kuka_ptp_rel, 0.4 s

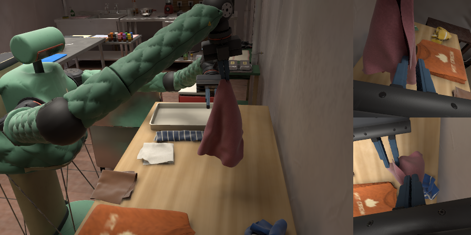R joints 119 42 -89 78 106 -104 -56, 857 -305 442, 14 9 -99, 99 7 15, 2. L joints 85 10 -60 82 -76 58 -24, 820 -281 339, 0 -90 -44, -100 0 0, 16. Torso joints 506. Base. Camera 799 -1165 746, -10 88 -46, 99 9 -4

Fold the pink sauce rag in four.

R: GRIP(0.0)
L: PTP_REL {A1 -0.04, A2 -0.22, A3 -0.09, A4 -0.31, A5 0.02, A6 0.04, A7 -0.12}
L: GRIP(0.5)
